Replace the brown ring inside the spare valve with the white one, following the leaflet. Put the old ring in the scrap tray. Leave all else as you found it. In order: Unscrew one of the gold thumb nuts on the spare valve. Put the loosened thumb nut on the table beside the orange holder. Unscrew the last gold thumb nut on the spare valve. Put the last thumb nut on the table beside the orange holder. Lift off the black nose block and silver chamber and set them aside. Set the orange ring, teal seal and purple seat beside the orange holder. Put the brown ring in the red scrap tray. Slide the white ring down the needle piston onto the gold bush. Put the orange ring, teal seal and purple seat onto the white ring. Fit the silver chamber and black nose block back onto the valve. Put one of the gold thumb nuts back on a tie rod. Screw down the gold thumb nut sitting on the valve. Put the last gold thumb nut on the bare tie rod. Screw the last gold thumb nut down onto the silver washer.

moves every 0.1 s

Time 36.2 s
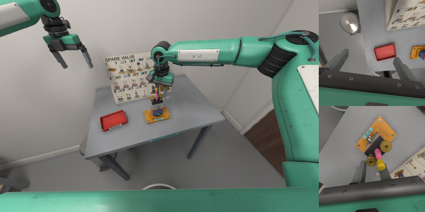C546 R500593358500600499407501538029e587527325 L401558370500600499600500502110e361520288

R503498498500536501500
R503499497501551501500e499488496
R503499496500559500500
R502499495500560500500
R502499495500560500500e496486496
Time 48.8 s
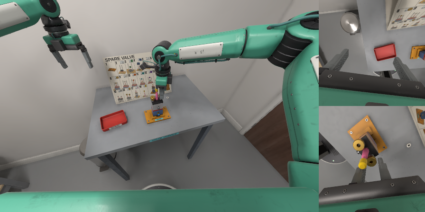C546 R501593356500600499524501597029e586518322 L401558370500600499600500502110e361520288

R500500496500556501500e493485495
R500499497500536500500e495492498
hold
R502500499500502500500
hold
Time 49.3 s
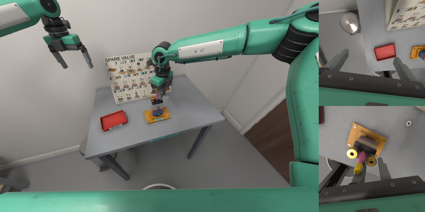C546 R501593356500600499562501578029e585514321 L401559370500600499600500502110e361520288

R501499499500498500488
R501499499500491500500
R501499500500482500500
R502499501500464500500
R502499502500448500493e504515505
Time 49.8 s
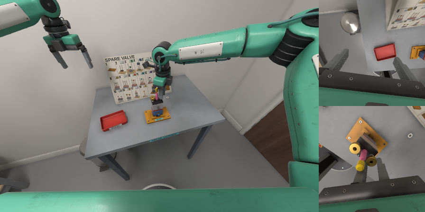C546 R501593356500600499527501596024e586516322 L401559370500600499600500502110e361520288

R501499502500442500504
R500499502500440500500
R500499502500440500500e501516506
R499499502500440500500
R499499501500440500500
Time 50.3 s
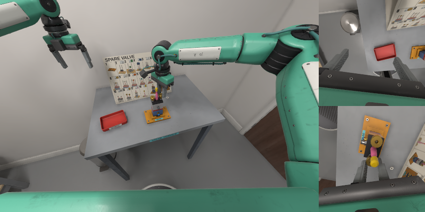C546 R500593358500600499426501567024e587524324 L401558370500600499600500502110e361520288

R499499501500444500500e499513505
R500498500500465500500
R500497499500487500500
hold
R501498499
hold
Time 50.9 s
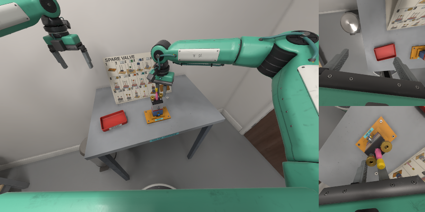C546 R500592358500600499405501530024e587527325 L401559370500600499600500502110e361520288

hold
hold
R501492499
R501485499
R504483501500503501500
R508487504500507501500
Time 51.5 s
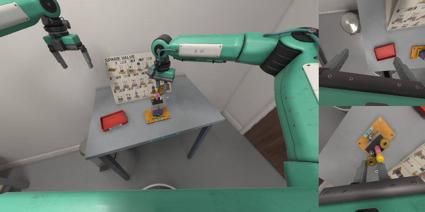C546 R501587359500600499406500533024e588525325 L401559370500600499600500502110e361520288

R511495507500512500500
R511505508500517500500
R513514509500518500500
R515520511500518500500e506507500
R517525512501518500500
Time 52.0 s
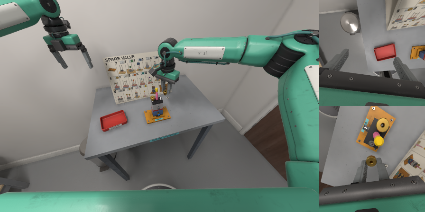C546 R507593365500600499420501560024e591526324 L401558370500600499600500502110e361520288

R518529513501519500500
R517531512500518500500
R515530511500518500500
R513529509500518500500
R512529508501518500500
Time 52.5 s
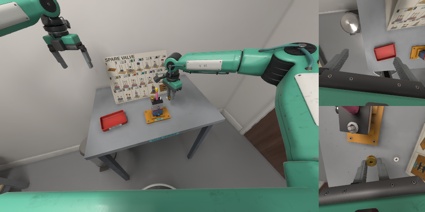C546 R515610371500600499445501584024e594534325 L401558370500600499600500502110e361520288

R510532507501518500500e500514503
R509535506500518500500e498516504
R506532503500515500500e497516504
R504526502501511500500e498514503
R502517500501506500500e496509503
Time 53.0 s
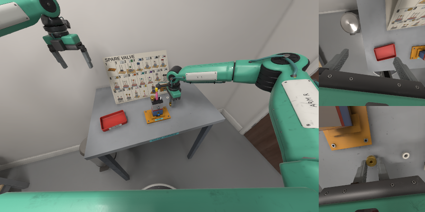C546 R518627373500600499470501595024e594541326 L401558370500600499600500502110e361520288

R501509499500503501500
R501503499
hold
hold
R501500499500500500510
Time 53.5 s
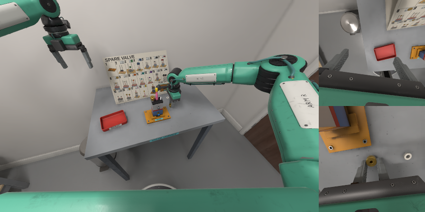C546 R518628374499600499471501596025e594542327 L401558370500600499600500502110e361520288

R501500499500500500509
hold
hold
R500494498
R500486499
R501474499500503500500
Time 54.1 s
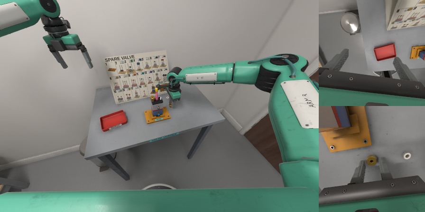C546 R518626373499600499471501596033e594541327 L401558370500600499600500502110e361520288

R501461499500507500500
R499452497500509500500
R496448496500510500500
R493448494500511500500e494473495
R489451491500512500500e491473495
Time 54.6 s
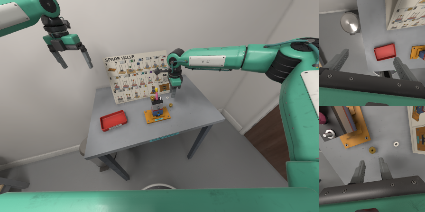C546 R516602372499600499487501599033e595529323 L401558370500600499600500502110e361520288

R485456488500514500500e488476496
R483462487500516500500
R481467486500518500500
R478469485500518500500
R476471484500518500500
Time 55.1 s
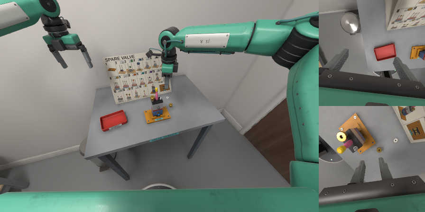C546 R506582366500600500517500598033e588516321 L401558370500600499600500502110e361520288

R475473482500518500500
R476478482500518500500
R478484484500518500500
R480491486500517500500e481488498
R482499487500515501500e483492499
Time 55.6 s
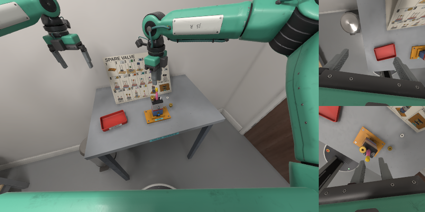C546 R493572358501600500549500587033e578508319 L401558370500600499600500502110e361520288

R484514488500511501500
R487532490
R492541494
R498539497500500500500
R501530498
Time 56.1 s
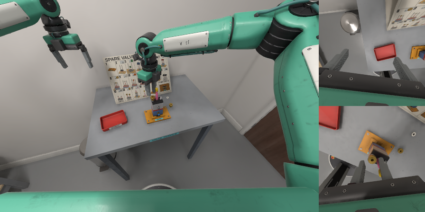C546 R487587354500600499557500582033e574512322 L401558370500600499600500502110e361520288

R501521498
R501512499
hold
R501500499
hold
hold
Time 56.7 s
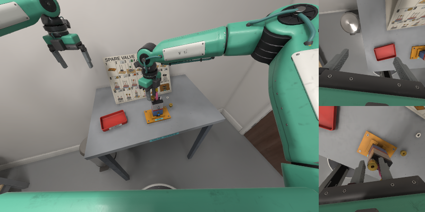C546 R487594354500600499557500582033e573515324 L401558370500600499600500502110e361520288

R501499499500500500484
hold
hold
hold
R500499498500490500500
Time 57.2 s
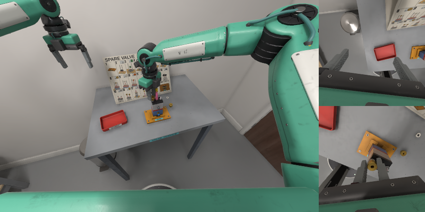C546 R487594354500600499556501583024e573515324 L401558370500600499600500502110e361520288

R500499497500471500500e500507503
R500499496500456500500
R501499496500450500500
R501499496500448500500
R502499496500447500500e504513505
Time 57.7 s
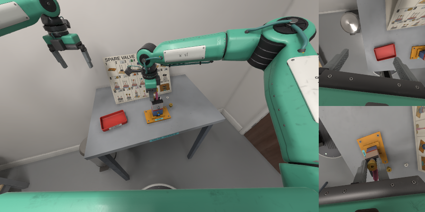C546 R487594352500600500476501597024e575521326 L401558370500600499600500502110e361520288

R502499496500447500500e504512504
R503499497500446500500e504513504
R503499497499448500500
R503499497499451500500
R503499498500463500500
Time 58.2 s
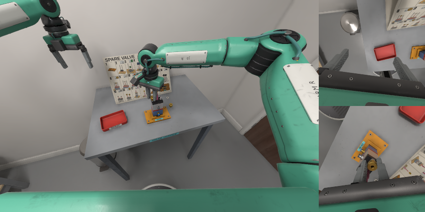C546 R488594351500600499407500538024e578527327 L401558370500600499600500502110e361520288

R502499498500482500500
hold
hold
R501499499500508500510
R501499499500520500505
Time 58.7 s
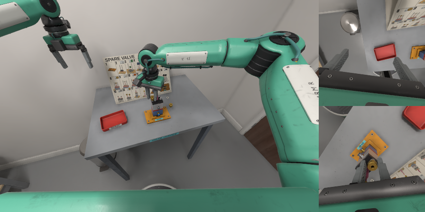C546 R488594352500600499407500537034e578528328 L401558370500600499600500502110e361520288

R500499500500537500500e495491498
R499499501500552500500
R499499501500559500500
R499499501500560501500e494488497
R500499502500560501500
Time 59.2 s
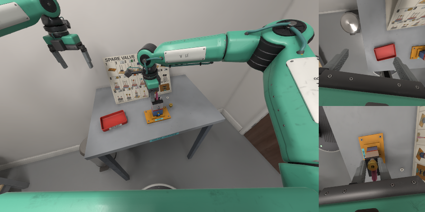C546 R487594353500600499480501598029e576522326 L401558370500600499600500502110e361520288

R501499502500560500500
R502499502500560500500e493486495
R502498501500556500500
R502498500500535500500
R502499499501513500500
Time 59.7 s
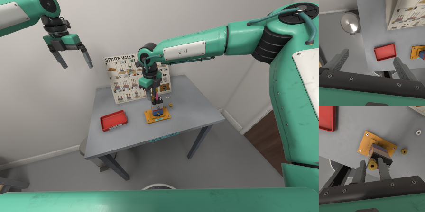C546 R488594354500600499562501579029e573515324 L401558370500600499600500502110e361520288

hold
hold
hold
R500499499500491500488
R500499498500480500500
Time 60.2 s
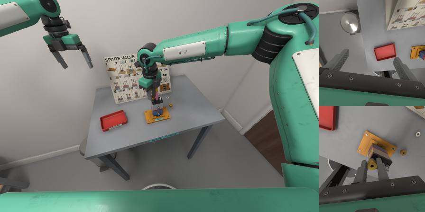C546 R487594354500600499555500584023e573515324 L401558370500600499600500502110e361520288

R500500497500463500500
R500500496500448500500e504515506
R500500496500442500500e504516506
R501500496499440500500e504516505
R502500496499440500500e505517505
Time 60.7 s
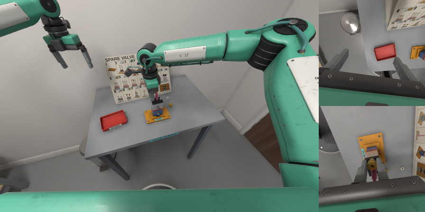C546 R487593353500600499461501592022e576521326 L401558370500600499600500502110e361520288

R503500496499440500500e505517505
R503500496500440500500e505516505
R503500497500444500500e504515504
R502500498499464500500
hold
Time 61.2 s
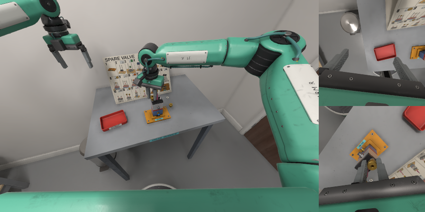C546 R488593352500600499405500530022e578528328 L401558370500600499600500502110e361520288

R501500498
R501500498500500500500
hold
R501500498500502500510
R501500498500509500507
R500499499500519500500
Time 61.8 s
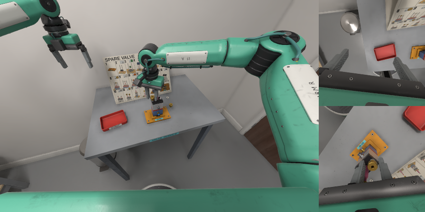C546 R488594352500600499406500534031e578528328 L401558370500600499600500502110e361520288

R499498500500536500500
R499499501500551501500e494489498
R500499501500559501500
R500499501500560500500
R500499502500560500500e493487496
